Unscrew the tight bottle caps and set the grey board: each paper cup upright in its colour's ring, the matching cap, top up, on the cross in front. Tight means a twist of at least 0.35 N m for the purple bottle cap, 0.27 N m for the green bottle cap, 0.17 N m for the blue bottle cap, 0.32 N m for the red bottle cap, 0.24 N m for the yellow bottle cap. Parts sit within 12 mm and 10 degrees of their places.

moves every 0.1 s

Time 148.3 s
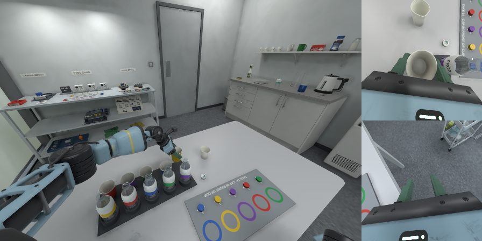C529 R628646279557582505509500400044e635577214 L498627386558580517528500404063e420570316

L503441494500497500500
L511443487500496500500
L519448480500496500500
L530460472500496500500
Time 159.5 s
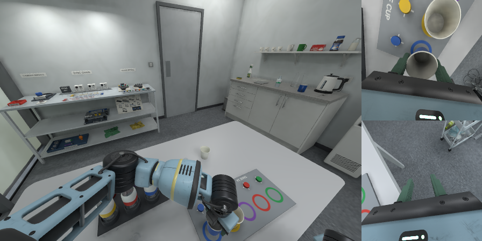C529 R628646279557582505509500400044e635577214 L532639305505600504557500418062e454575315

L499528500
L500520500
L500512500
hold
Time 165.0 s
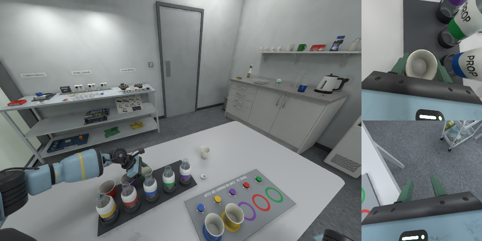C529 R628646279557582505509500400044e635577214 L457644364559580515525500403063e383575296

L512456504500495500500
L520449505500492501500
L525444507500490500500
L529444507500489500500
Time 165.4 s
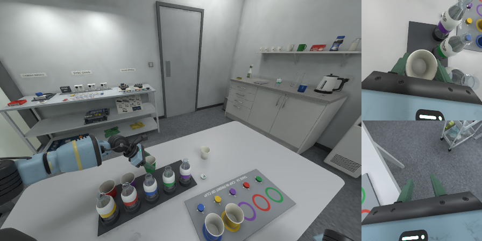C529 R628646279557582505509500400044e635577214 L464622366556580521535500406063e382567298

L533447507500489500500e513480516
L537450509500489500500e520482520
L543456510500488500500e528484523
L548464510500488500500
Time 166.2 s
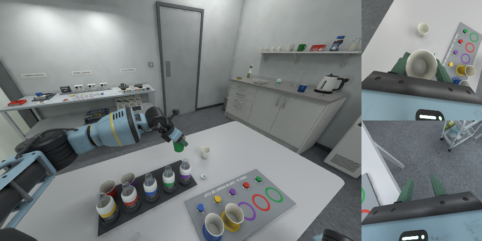C529 R628646279557582505509500400044e635578214 L501595374547580538563500422063e412558317

L554525511501488500500
L550533510501488500500e555512506
L545539509501489500500e552515501
L539540508501490500500e549518497
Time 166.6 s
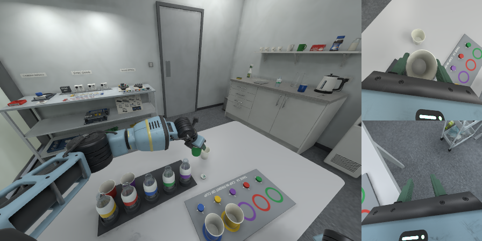C529 R628646279557582505509500400044e635577214 L526608378538580546577500436063e436562320

L529535505500492499500e539516494
L519527503500494499500
L509514503
hold
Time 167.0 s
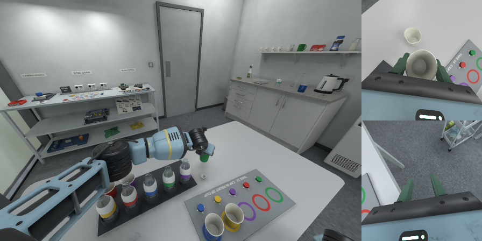C529 R628646279557582505509500400044e635577214 L536620380535580549582500443063e449568318

hold
L499500500
hold
hold
B500498498
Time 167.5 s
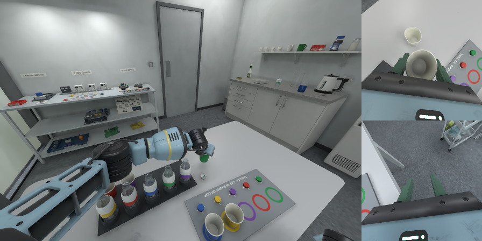C529 R628646279557582505509500400044e635577214 L536620380535580549582500443063e449568318

B501494490
B501487478
B502480467
L503500499500500501500 B502474458
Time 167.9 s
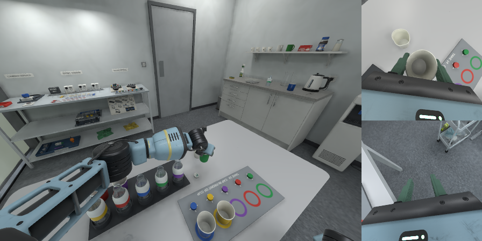C529 R628646279558582505509500400044e636577214 L536620380535580549582499443063e450568318

B502469451
B502467447
B502466446
B502467446
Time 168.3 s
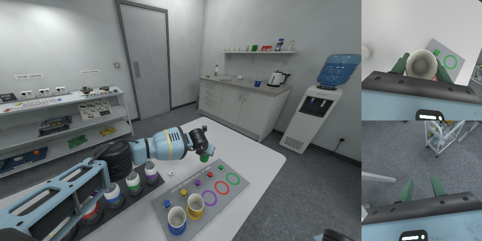C529 R628646279557582505509500400044e635577214 L536620380534580549582500443063e449568318

B502469450
B502473456
B502478464
B501485474
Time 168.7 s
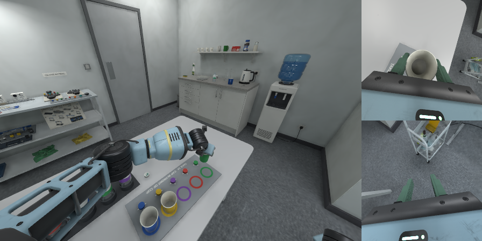C529 R628646279557582505509500400044e635577214 L536620380534580549582500443063e449568318

B501492486
hold
hold
hold
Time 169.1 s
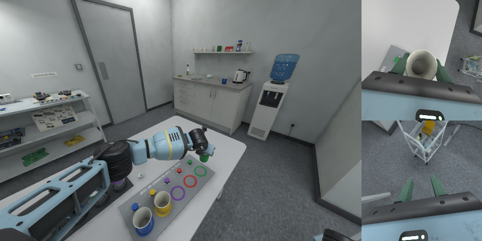C529 R628646279557582505509500400044e636577214 L536620380534580549582500443063e449568318

hold
hold
hold
hold
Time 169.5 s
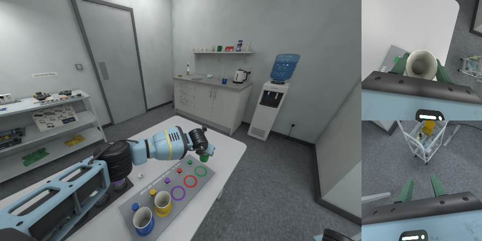C529 R628646279557582505509500400044e635577214 L536620380534580549582500443063e449568318

L499512500
L498524499
L497535499
L497538500
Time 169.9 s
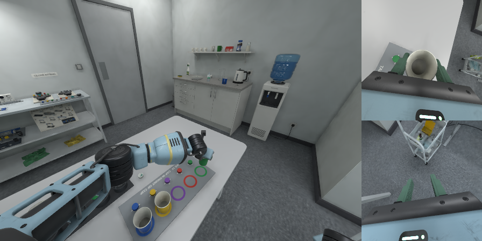C529 R628646279557582505509500400044e635577214 L535629380534580549582500443063e450572316

L497538499
L498535499
L499528499
L499519500
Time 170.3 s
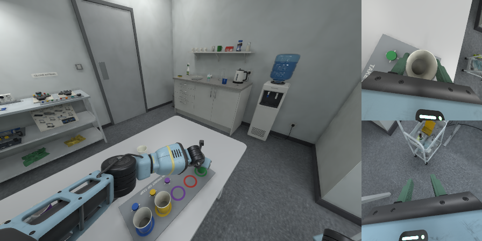C529 R628646279557582505509500400044e635577214 L534644380534580549582500443063e453579313

L500509500
hold
hold
L500500500500500500521
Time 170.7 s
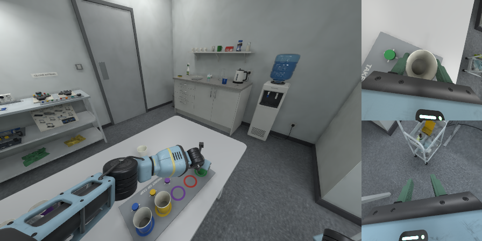C529 R628646279557582505509500400044e635577214 L534646380534580549582500443063e454581312

hold
hold
hold
L499498500
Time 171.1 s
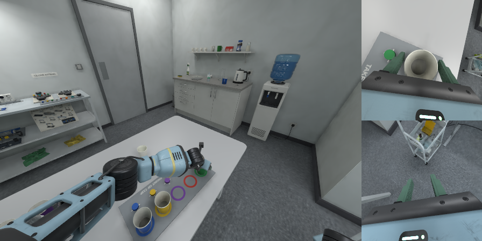C529 R628646279557582505509500400044e635577214 L534646380534580549582500443084e454581312

L497489496
L495478492
L491470484500501500500
L488468475500503500500
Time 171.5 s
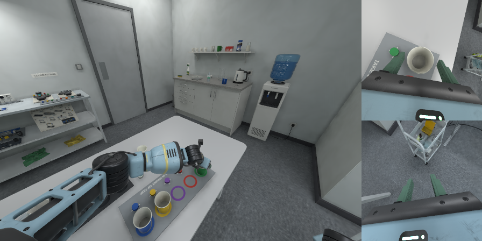C529 R628646279557582505509500400044e635577214 L531636375535580549581500442084e446578315

L485473464500506500500e460488507
L483481454500508500500e458491503
L482486448500509500500e459495500
L482485448500509499500e462496497
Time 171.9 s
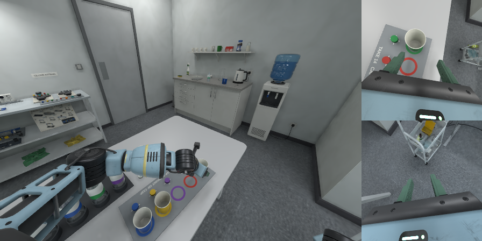C529 R628646279557582505509500400044e635577214 L524627355541579546574501433084e428573317

L482486449499509499500e466496496
L484487453500509500500e471495496
L487491462500507500500
L491493474499505500500
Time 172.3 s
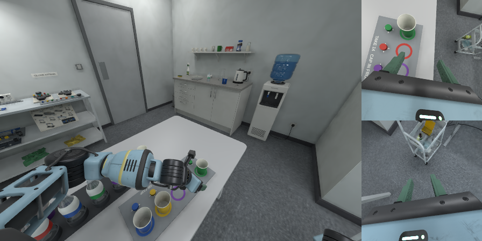C529 R628646279557582505509500400044e635577214 L517621337546578541566500425084e416572315

L496497486499503500500
hold
hold
hold
B500500501
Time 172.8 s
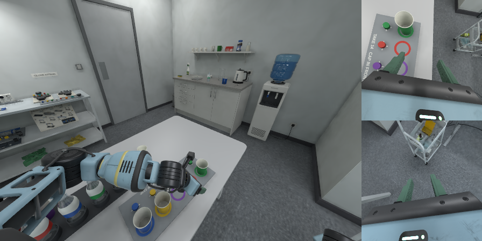C529 R628646279557582505509500400044e635577214 L516621335547579540565500424084e414572315

B499502508
B497505520
B494509534
B492513547
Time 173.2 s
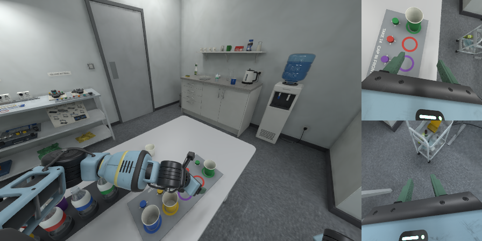C529 R628646279557582505509500400044e636577212 L516621335547579540565500424084e416572316

B490515558
B489517567
B488518572
B488519573
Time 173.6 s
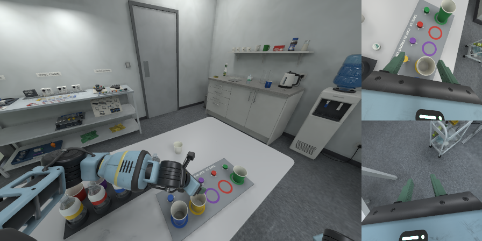C529 R628646279557582505509500400044e637577210 L516621335547579540565500424084e418572317

B488518572
B488517569
B489516562
B492513552
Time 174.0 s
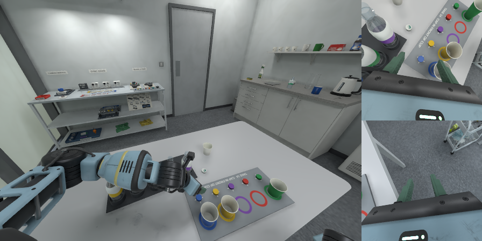C529 R628646279557582505509500400044e637577212 L517621335547579540565500424084e417572316

B494510540
B496507527
B498503512
hold
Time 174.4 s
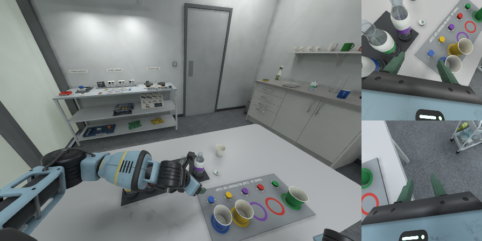C529 R628646279557582505509500400044e636577214 L517621335547579540565500424084e414572315

hold
hold
hold
hold
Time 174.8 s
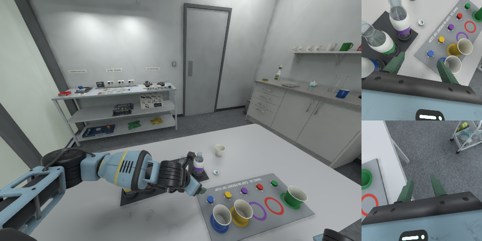C529 R628646279557582505509500400044e636577214 L517621335547579540565500424084e414572315

hold
hold
L497487502500501500500
L491473505500503500500
L482462509500505500500
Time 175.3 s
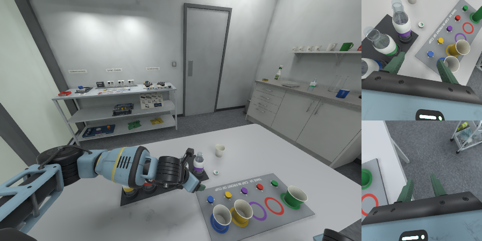C529 R628646279557582505509500400044e635577214 L515615336548579539563500423084e412569315

L474457514499506501500
L465458519499507501500e464468491
L458466523499507500500e460473485
L452475527500507500500
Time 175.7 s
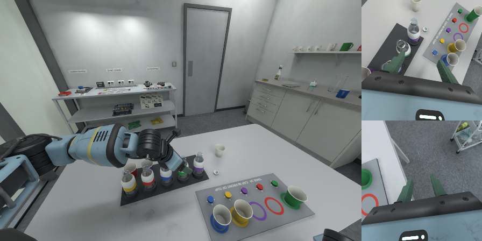C529 R628646279557582505509500400044e635577214 L500599343551579534555500417084e397557311

L449483528500507500500
L447492528499506501500
L447498528499506501500
L447505528500506501500
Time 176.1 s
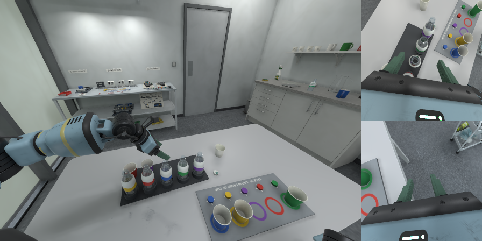C529 R628646279557582505509500400044e635577214 L478594356553580528547500412084e383554302

L447511528500506500503
L450520526500507501500e488503488
L454528524500508501500
L459538521500508501500
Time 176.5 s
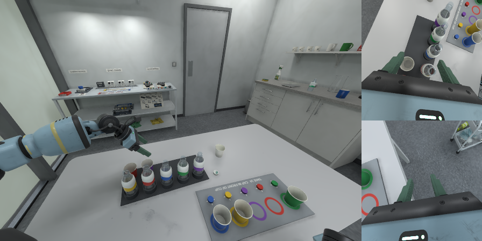C529 R628646280557582505509500400044e635577214 L457602367555580523538500408087e377556296

L466547517500507501500
L474551513500507501500
L481551509500506501500
L489543505501505501500
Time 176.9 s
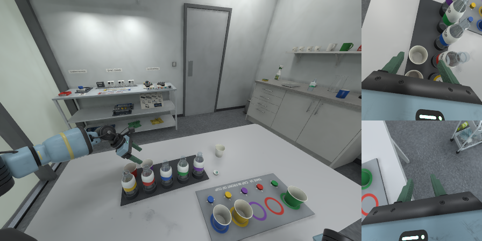C529 R628646279557582505509500400044e635577214 L445623373557581516528499404087e379564297

L494531503501503501500
L497516501
L499505500500500500500
hold
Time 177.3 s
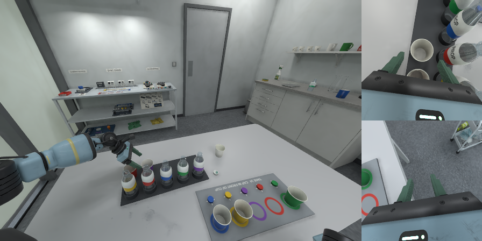C529 R628646279557582505509500400044e635577214 L443631374557581515526500403087e381568298

hold
hold
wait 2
L509509502500500500497
L517518505
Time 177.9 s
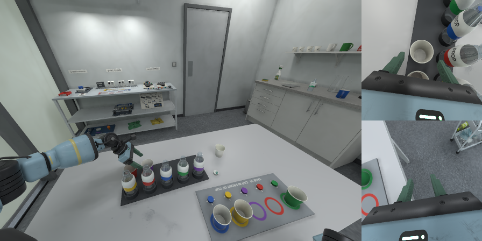C529 R628646279557582505509500400044e636578214 L446634375557581515526500403084e383568299

L522525506500500500494
L522525507500500500489e520511512
L519524505
L514518504
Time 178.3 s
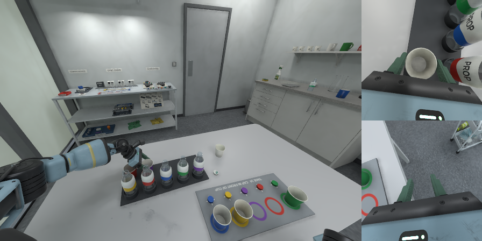C529 R628646279557582505509500400044e635577214 L454644377557581515526499403073e391573303

L507509502
L502503501
hold
L500500499500500500489
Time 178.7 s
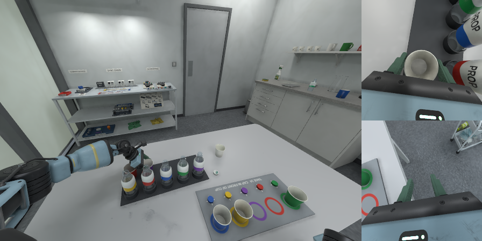C529 R628646279557582505509500400044e635577214 L455645378557581515526500403073e393575304

hold
hold
hold
hold
hold
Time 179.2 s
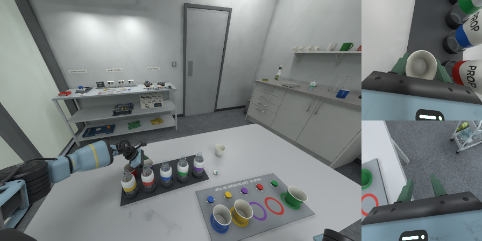C529 R628646279557582505509500400044e635577214 L455645377557581515526500403062e393575304

L500486501
L501469500500499500500
L505452499501497500500
L509444496500495500500
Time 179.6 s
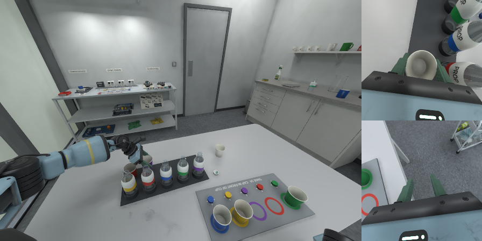C529 R628646279557582505509500400044e635577214 L456636377557581516527500404062e389569303

L515439493500493500500
L520441489500493500500
L528446485500493500500e495474501
L535452481499492500500
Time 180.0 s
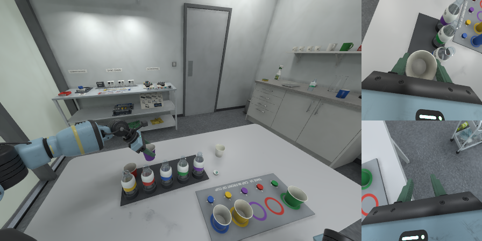C529 R628646279557582505509500400044e635577214 L464608372554581523538501407062e384558302

L543461477499491500500
L548470474500492500500
L552481471500493500500
L554489469500493499500
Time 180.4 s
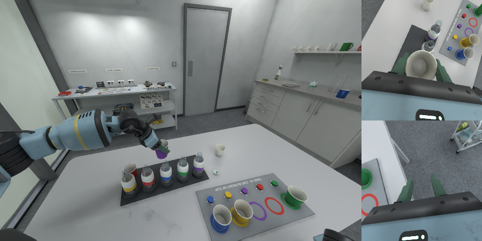C529 R628646279557582505509500400044e635577214 L484595361551581529548501412062e390552307

L555496468499493499500
L555501468499493500500e539497520
L555506469500493500500e544498520
L554510469500493500500
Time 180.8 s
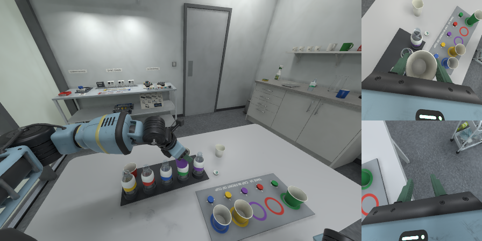C529 R628646279557582505509500400044e635577214 L505594349548581533556500417062e406551316

L551520470500492500500
L548526472500492500500
L541537476500492500500
L532543481500492499500e540526500
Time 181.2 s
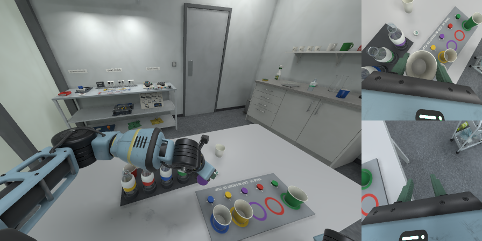C529 R628646279557582505509500400044e635577214 L529606335543581539566500425062e428558320

L521540487500494499500e527523497
L511530493501497500500e516518497
L504517497500498500500e507510498
hold
